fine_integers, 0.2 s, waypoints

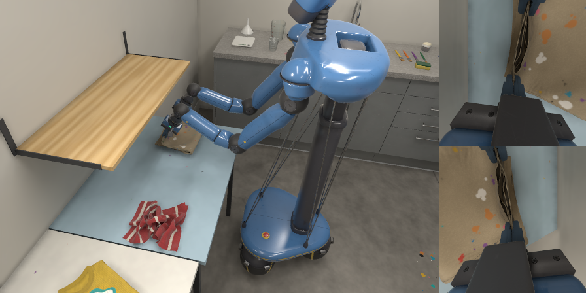R 701 -70 854, 50 18 -85, 86 1 51, 5. L 700 66 853, 50 -17 -85, -86 -1 -51, 5. Base. Camera 138 1316 1851, 16 -76 -62, -97 -23 2
70100,-6977,85361,19247,20368,7123,512,70016,6616,85270,-19381,20212,-7123,503,0,0,0

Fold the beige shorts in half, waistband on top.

72495,-6948,81546,21054,21778,4903,0,72384,6620,81473,-21190,21614,-4897,0,-28,-2,0
